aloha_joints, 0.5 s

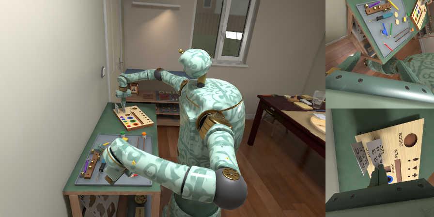R joints 109 66 -119 61 -102 90 -150, 499 -582 97, 0 2 -100, -91 -42 -1, 0. L joints 117 80 -105 110 151 -86 8, 425 297 220, 2 -60 -80, -68 -59 43, 105. Torso joints 299. Base. Camera 367 873 735, -11 -90 -41, -99 10 6
[2.034, 1.389, -1.826, 1.928, 2.641, -1.500, 0.144, 0.96, 1.905, 1.154, -2.072, 1.057, -1.781, 1.568, -2.615, 0.00, 0.299, 0.000, 0.000, 0.000]

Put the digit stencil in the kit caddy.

[2.034, 1.389, -1.826, 1.928, 2.641, -1.501, 0.144, 0.96, 1.873, 1.148, -2.065, 1.045, -1.765, 1.540, -2.609, 0.12, 0.299, 0.000, 0.000, 0.000]
